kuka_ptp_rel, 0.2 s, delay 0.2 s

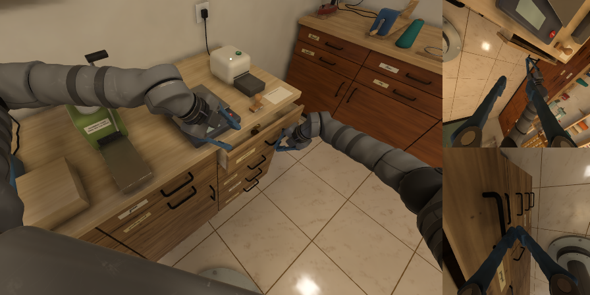R joints 64 21 -86 55 -112 56 -135, 695 -99 729, 25 35 -90, -45 -79 -43, 0. L joints 89 54 -92 133 -131 66 -44, 471 85 997, 38 -46 -80, 83 -22 52, 47. Camera 94 18 1421, 61 15 -78, 24 -97 0

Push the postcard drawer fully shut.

R: PTP_REL {A1 0.36, A2 -3.84, A3 0.70, A4 -6.40, A5 1.51, A6 0.39, A7 -3.51}
R: GRIP(0.7)
L: PTP_REL {A1 -0.02, A2 0.02, A3 0.00, A4 -0.06, A5 0.06, A6 -0.05, A7 -0.07}
